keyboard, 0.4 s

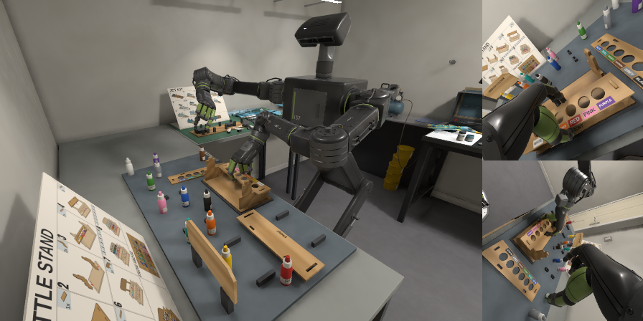R -165 260 911, -38 87 -31, 62 -2 -79, 52, tips 15 2 125, 15 92 126, 6 44 74, -10 40 66, -21 39 60. L -4 418 761, -1 100 1, 80 0 60, 53, tips 14 -12 124, 24 -79 125, 7 -80 125, -10 -43 55, -22 -42 51. Base. Camera 1283, -1 42 91, 100 1 0

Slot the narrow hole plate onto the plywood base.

L> r1 z13 thumb 0 20 2 index 0 -15 1 middle 0 -14 1 ring 0 1 2 little 0 1 1
